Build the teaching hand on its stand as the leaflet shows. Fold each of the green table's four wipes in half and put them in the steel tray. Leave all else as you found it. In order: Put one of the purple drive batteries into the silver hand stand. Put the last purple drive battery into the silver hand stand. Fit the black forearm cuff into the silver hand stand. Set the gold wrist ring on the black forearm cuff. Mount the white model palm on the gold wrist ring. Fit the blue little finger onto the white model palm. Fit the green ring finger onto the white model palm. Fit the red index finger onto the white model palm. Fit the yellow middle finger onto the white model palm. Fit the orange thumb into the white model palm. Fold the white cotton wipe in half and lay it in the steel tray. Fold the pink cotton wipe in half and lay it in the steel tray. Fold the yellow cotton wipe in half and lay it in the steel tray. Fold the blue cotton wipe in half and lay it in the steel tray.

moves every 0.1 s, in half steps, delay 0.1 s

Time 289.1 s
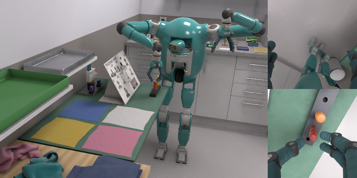C521 R541663732500600501598500518027t500478646i512522647m488521646e480579768 L649601720500600500404500472126t500575645i512426647m488426647e714570745

R500516500
R499518502
R499516502497500501500
R500514500
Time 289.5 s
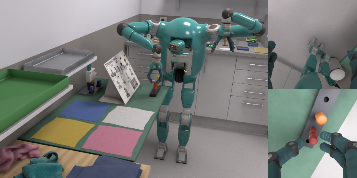C521 R541666732500600500598500518027t500478646i512522647m488521646e480581768 L649601720500600500404500472126t500575645i512426647m488426647e714570745

R500512500
R498508499
R500504500
hold
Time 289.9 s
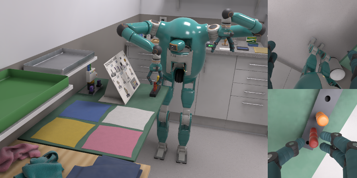C521 R541668732500600500598500518027t500478646i512522647m488521646e481582767 L649601720500600500404500472126t500575645i512426647m488426647e714570745

hold
Rt500505500i500496500m500497500
Ri500495500m500496500
Rt500505500i500495500m500496500
Rt500505500i500495500m500496500
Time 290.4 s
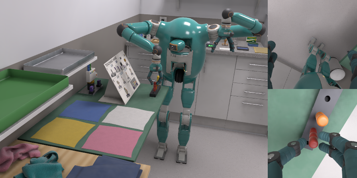C521 R541668732500600500598500518018t500482646i512517647m488518646e481582767 L649601720500600500404500472126t500575645i512426647m488426647e714570745

Rt500505500i500495500m500496500
Rt500505500i500495500m500496500
Rt500505500i500495500m500496500
Rt500500499i500500499m500496501
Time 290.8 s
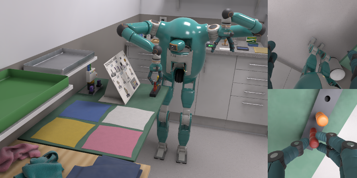C521 R541668732500600500598500518010t500487646i512513647m488514646e481582767 L649601720500600500404500472126t500575645i512426647m488426647e714570745

Rt500502499i500498499m500501500
Rt500505498i500496499m500498499
Rt500509497i500494498m500496498
Rt500507497
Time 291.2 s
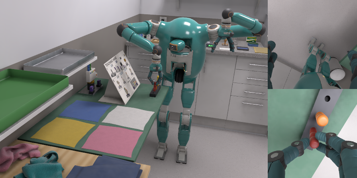C521 R541668732500600500598500518008t500488645i512513647m488513647e481582767 L649601720500600500404500472126t500575645i512426647m488426647e714570745

Rt500506498i500494498
hold
hold
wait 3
R500486500
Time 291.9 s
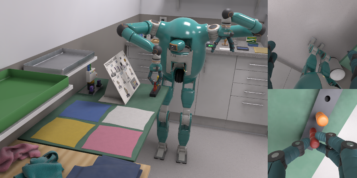C521 R541668732500600500598500518008t500488645i512513647m488513646e481582767 L649601720500600500404500472126t500575645i512426647m488426647e714570745

R500470500
R500450500500502500500
R498434499e497458508
R494418494500502500500
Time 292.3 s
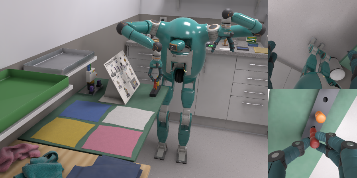C521 R541658732500600499599500517008t500488645i512513647m488513646e480576769 L649601720500600500404500472126t500575645i512426647m488426647e714570745

R490410493502504501500
R485406490
R481408490500504500500
R476414494500506500500
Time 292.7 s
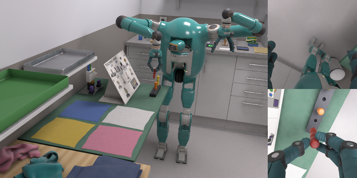C521 R538638730500600500599500514008t500488645i512513647m488513646e478566773 L649601720500600500404500472126t500575645i512426647m488426647e714570745

R471418497500506500500
R458418501501508498500
R449420505503510499500e483462544
R439420505502512501500
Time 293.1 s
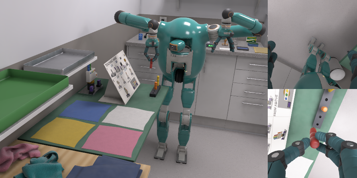C521 R529620730501600500600499508008t500488645i512513647m488513646e474558781 L649601720500600500404500472126t500575645i512426647m488426647e714570745

R432422508499512502500
R426432511500510500500
R420438512502510501500
R419450511502510501500
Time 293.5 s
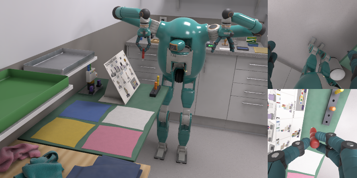C521 R513605732500600500600500500008t500488645i512513647m488513646e470554793 L649601720500600500404500472126t500575645i512426647m488426647e714570745

R420462512500510500500
R419476514500510500500
R417484517502510501500
R414486518501510503500
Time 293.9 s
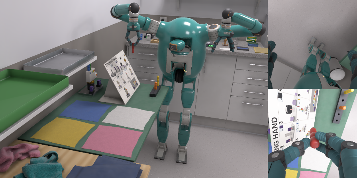C521 R495598735501600500600499493008t500488645i512513647m488513646e466554803 L649601720500600500404500472126t500575645i512426647m488426647e714570745

R410488520499510502500m500495498
R406492522500508500500
R405494521502508501500
R406494520502510501500
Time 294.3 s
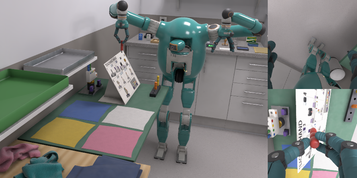C521 R475596740500600500599500486007t500488646i512513647m488513646e463556811 L649601720500600500404500472126t500575645i512426647m488426647e714570745

R407498518500510500500
R404504516499508502500
R399510512501506503500e499504509
R398518510502508501500e500504500
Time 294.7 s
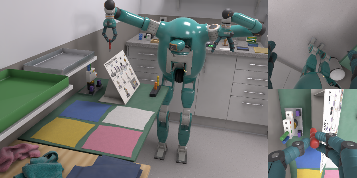C521 R454597743500600500598500480007t500488646i512513647m488512646e462557815 L649601720500600500404500472126t500575645i512426647m488426647e714570745

R404522508500508500500e499506494
R416528507499506502500t500507498i500493498m500494498
R431534507499506502500t500508497m500494497
R449550505t500507498m500495498
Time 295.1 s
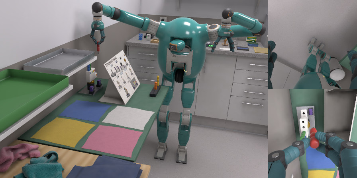C521 R435603745501600500597499475007t500488646i512513647m488512646e462559813 L649601720500600499404500472126t500575645i512426647m488426647e714570745

R462564504t500505498i500494498m500496498
R473574504
R482576505
R489562502
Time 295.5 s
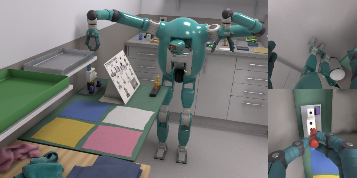C521 R429619746501600500597499474007t500488646i512513647m488512646e461564813 L649601720500600500404500472126t500575645i512426647m488426647e714570745

R496544499
R500522500
R502508501
hold
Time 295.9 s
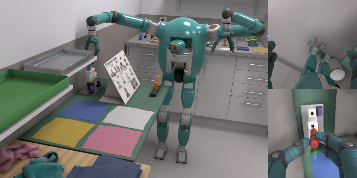C521 R428625746500600500597500474007t500488646i512513647m488512646e460565814 L649601720500600500404500472126t500575645i512426647m488426647e714570745

R500500500
R500500500502500501500
R500504500
R498506499502500501500
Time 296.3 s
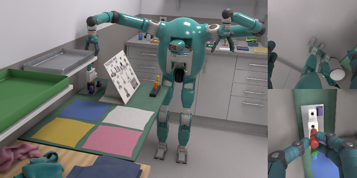C521 R428625746500600500597500474007t500488646i512513647m488512646e460565813 L649601720500600500404500472126t500575645i512426647m488426647e714570745

R497508501503500499500
R497510501504500501500
R500510500
R500508500502500501500
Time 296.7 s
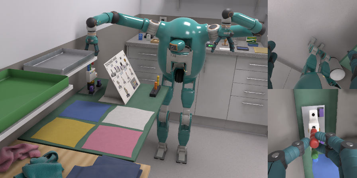C521 R428627746500600503597501474007t500488646i512513647m488512646e460566812 L649601720500600500404500472126t500575645i512426647m488426647e714570745

R499506502502500501500
R500504500
R500504500
R498504499
